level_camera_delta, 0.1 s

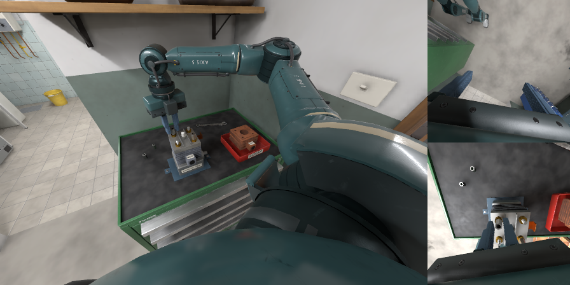R -142 291 397, 0 100 0, 79 0 61, 20. L -521 189 -157, 0 100 0, -70 0 -72, 110. Base. Head -46 42. Camera 463, 0 67 74, 100 0 0

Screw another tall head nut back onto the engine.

R500500500500439500500 L500500500 B500500500 E500500
